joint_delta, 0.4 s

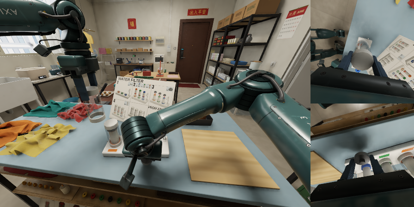R joints 108 12 -101 118 -98 85 -61, 374 1 76, 38 -7 -92, 20 98 0, 44. L joints 139 29 -120 78 -49 98 126, 476 186 297, -1 0 -100, 100 -7 -1, 55. Torso joints 295. Base. Head -5 28. Camera 120 -8 432, 88 -8 -46, -9 -100 0

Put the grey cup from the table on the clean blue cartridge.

R572530545432557532391490 L500499500498500501499490 B500500500
